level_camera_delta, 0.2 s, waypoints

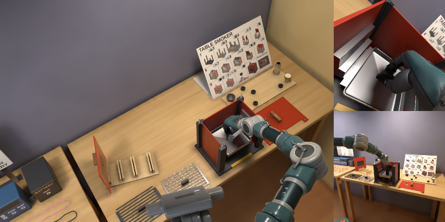R 178 1357 837, -1 100 2, -55 -2 83, 8, tips 16 33 124, 23 56 126, 8 56 125, -10 41 58, -21 38 54. Base. Camera 1477, -7 81 59, 100 9 0

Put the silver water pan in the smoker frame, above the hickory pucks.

R500499500500500500502t500499500i500502500m501502500r500500499l501500500 B500500500
